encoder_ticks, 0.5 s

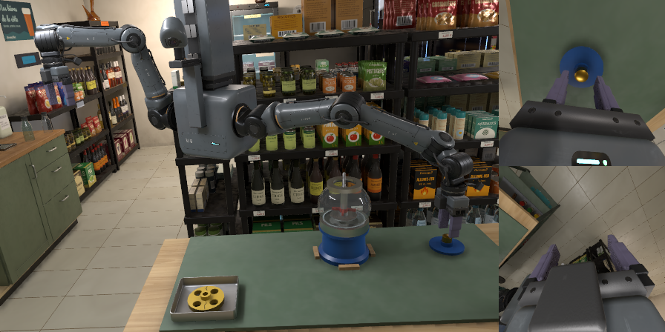R joints 167 -2 145 81 85 81 -129, 429 -345 509, 0 0 -100, 0 -100 0, 94. L joints 164 74 89 46 32 57 63, 52 900 82, 0 0 -100, 81 58 0, 48. Torso joints 755. Base. Camera 1256 967 716, -79 -51 -34, -52 85 -7
3948,2024,3700,2972,3013,2967,580,94,3919,2889,3056,2566,2413,2692,2763,48,755,0,0,2048

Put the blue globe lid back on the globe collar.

3948,2024,3700,2972,3013,2967,580,94,3867,2941,3116,2533,2383,2674,2746,48,756,0,0,2048
